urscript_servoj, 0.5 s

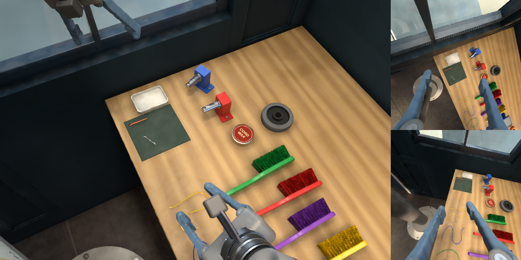R joints 0 68 35 139 -98 102 -64, 343 -266 284, 32 65 -69, 95 -22 23, 56. L joints 146 25 -130 101 146 -74 -73, 543 105 346, 30 -7 -95, 47 -86 21, 124. Camera 190 -340 851, 43 25 -86, 54 -84 2
servoj([-0.0048, 1.1785, 0.6077, 2.4340, -1.7090, 1.7728, -1.1112]) # right
rq_move(139) # right
servoj([2.5420, 0.4291, -2.2612, 1.7562, 2.5522, -1.2952, -1.2780]) # left
rq_move(0) # left

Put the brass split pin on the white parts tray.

servoj([0.0689, 1.3570, 0.5067, 2.3808, -1.6358, 1.7368, -1.0294]) # right
servoj([2.5433, 0.4539, -2.2163, 1.7447, 2.5674, -1.3642, -1.2539]) # left
